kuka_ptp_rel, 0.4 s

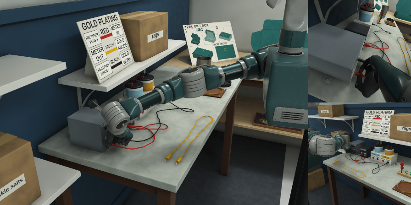R joints 78 -23 -90 32 -130 104 -17, 630 139 20, 41 3 -91, -18 -98 -12, 0, tips 17 37 106, 18 57 108, 7 45 62, -11 43 56, -22 42 51. Torso joints 588. Base. Camera 202 1002 614, 26 -88 -40, -96 -28 -1

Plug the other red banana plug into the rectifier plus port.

PTP_REL {A1 -0.03, A2 -0.25, A3 -0.07, A4 -0.74, A5 -0.03, A6 -0.35, A7 -0.35}
